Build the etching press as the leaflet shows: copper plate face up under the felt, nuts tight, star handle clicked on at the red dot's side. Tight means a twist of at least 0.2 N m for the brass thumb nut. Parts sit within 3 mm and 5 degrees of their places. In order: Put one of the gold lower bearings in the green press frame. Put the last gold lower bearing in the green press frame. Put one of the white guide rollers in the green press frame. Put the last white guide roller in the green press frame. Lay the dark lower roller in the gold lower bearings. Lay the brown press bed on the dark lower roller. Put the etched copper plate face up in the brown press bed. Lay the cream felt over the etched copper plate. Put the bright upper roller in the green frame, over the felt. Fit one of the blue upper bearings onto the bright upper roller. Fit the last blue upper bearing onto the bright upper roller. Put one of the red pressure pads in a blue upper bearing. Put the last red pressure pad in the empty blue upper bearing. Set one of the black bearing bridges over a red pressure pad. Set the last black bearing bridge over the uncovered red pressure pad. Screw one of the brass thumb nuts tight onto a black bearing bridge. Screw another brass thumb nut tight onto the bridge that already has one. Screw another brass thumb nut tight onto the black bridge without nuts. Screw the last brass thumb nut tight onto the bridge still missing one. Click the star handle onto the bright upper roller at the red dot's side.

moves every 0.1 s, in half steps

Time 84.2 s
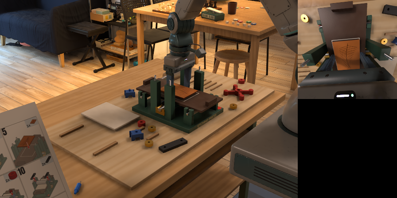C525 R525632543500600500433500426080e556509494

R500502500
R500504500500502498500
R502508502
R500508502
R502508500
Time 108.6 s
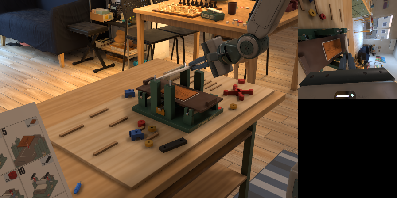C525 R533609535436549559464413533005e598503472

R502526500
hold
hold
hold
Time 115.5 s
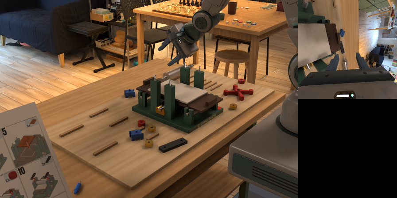C525 R514612571449571548447430548054e578501501

R516522570482500479500
R518526570482500479500
R518530568482500479500
R517532574478500477500
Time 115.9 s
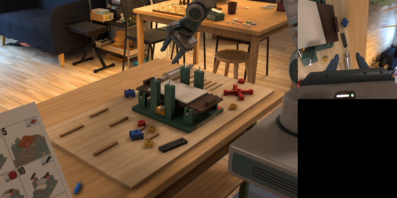C525 R517617585461584538438446556054e586507518

R519540588473498474500
R524548603470498469500
R528552613468500465500
R527552611468500465500
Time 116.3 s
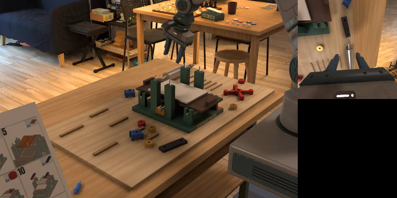C525 R522625606481596518428474565054e590524540

R525548601470500469500
R524546591475500470500
R518542568482500477500
R510540545489500486500
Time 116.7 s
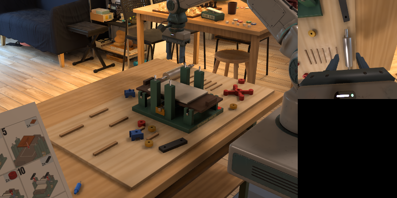C525 R526634622499600501425498567054e580550554

R508528523495500493500
hold
hold
hold
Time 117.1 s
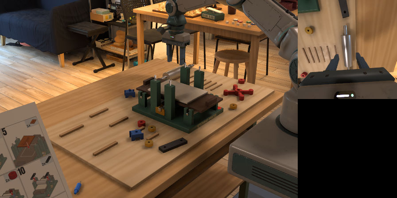C525 R526637624501600500425501567054e577557556

hold
R500524500
R500546500502498500500
R502560500
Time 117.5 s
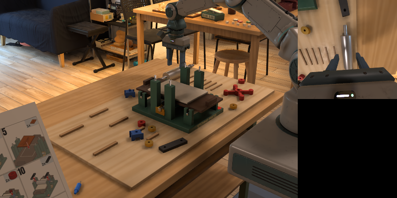C525 R526642624501600501425500566054e576558556

R502556502
R502544502
R500528500
R500512500
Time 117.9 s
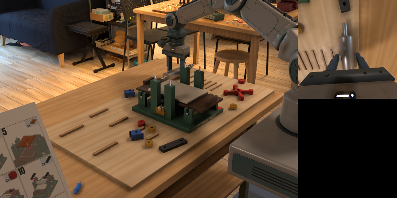C525 R527650624501600501425500566054e576562557

R500504500
hold
hold
hold
R500502500500500500460
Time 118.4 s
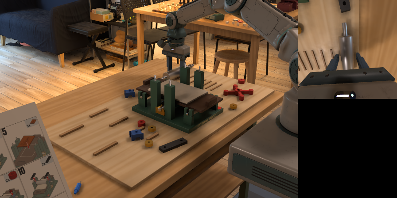C525 R527650624501600501425500566054e576562557

R500502500500500500460
R500502500500500500461
hold
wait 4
R500478500
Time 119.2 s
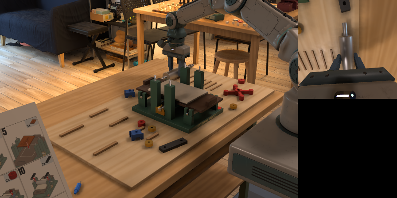C525 R527650624501600501425500566040e576562557

R500450500
R498416500
R499398494e509444484
R496392476e516426477
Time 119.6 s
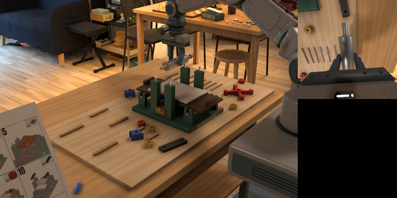C525 R526635624501600500425501566040e576556555

R496402452
R494416420
R496434395
R495446379
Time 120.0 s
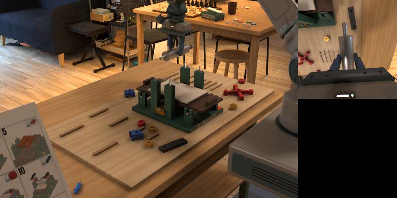C525 R526621607501600501425500566040e581537547

R494450371500502500500
R493454367e522410427
R493456367e520418426
R496456369
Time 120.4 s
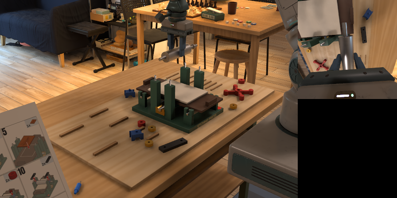C525 R525614581501600501426500567040e586519533

R494456369
R493458367
R494464369
R495482379
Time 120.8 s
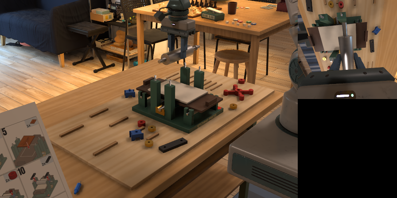C525 R524607555501600501426500567040e587506516

R497504397500500498500
R497526434e497492480
R497534468
R499524492
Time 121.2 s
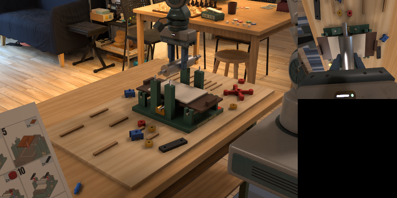C525 R524613543502600501426501567040e587503511

hold
hold
hold
hold
R502514502502500500500
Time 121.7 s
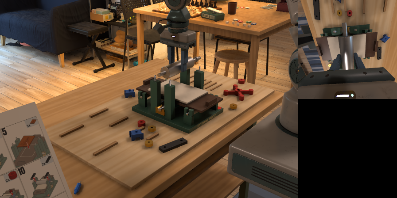C525 R523613543502600501426501567040e586503512

R504534501504500497500
R504554501
R502554502
R502542500
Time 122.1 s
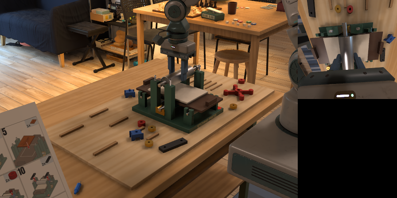C525 R524623544503600502426501567040e582507516

R502526500
R502512500
R502506498
R500502500
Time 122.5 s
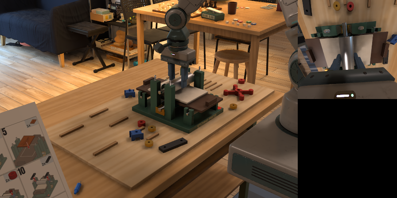C525 R524628544503600502426501567040e580509518

R500502500
R500500500
R502498498
R502498498
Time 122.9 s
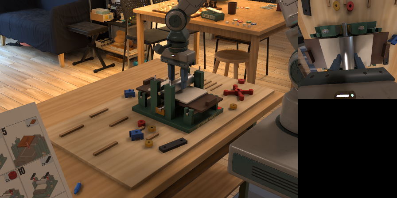C525 R524629544502600502426500567040e580509519

hold
hold
R502506500502500500510
R502506500502500500509
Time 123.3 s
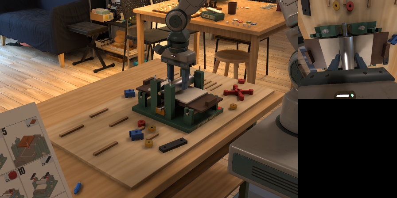C525 R524630544502600503426500567049e580509519

hold
R500502500500500498500
hold
hold
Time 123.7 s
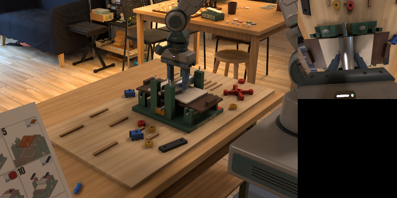C525 R524630544503600503426500567049e579509519

R500502500500500500460
R500502500500500500460
R500502500500500500490
R500502500500500500490
R500502500500500500490
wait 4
R500498500
R500494500
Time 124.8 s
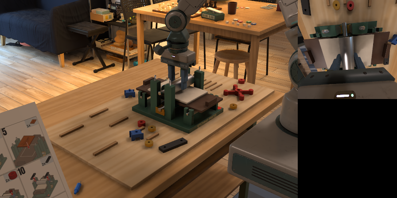C525 R524630544503600502426501567040e579509519

R500490500
R500488500
R498488498498500502500
R497492496496498503500
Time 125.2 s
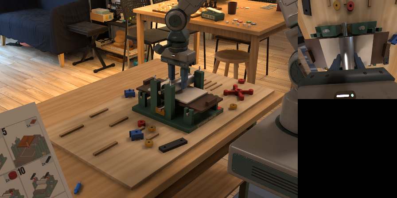C525 R524629544503600502426501567040e580509518

R497494496498498502500
hold
R500496500
R500502500
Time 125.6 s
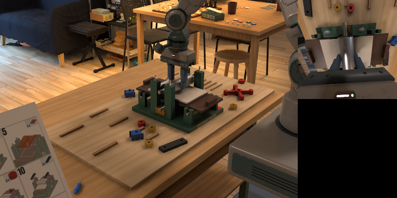C525 R524629543501600501425501566040e580509519

R500504500
R502502500
R502504498
R502504500
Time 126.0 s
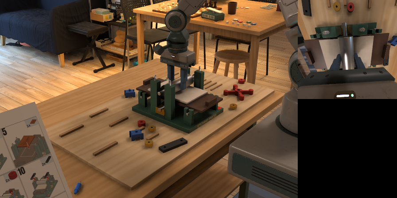C525 R524630543502600502425500566040e579509519

hold
hold
R500504500498500500510
R500504500498500500509
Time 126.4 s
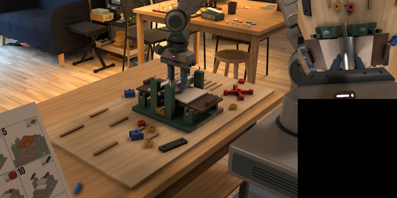C525 R524630543502600502425500566040e579509519

hold
hold
hold
hold
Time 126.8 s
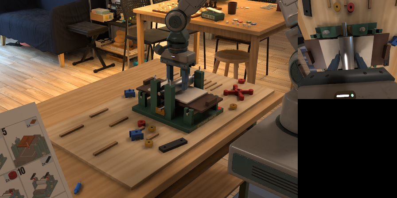C525 R524630543502600501425501566049e580510519

R500478500e520486488
R500452498e528476477
R497428494500494502500e534468462
R492422487500482500473e531468456
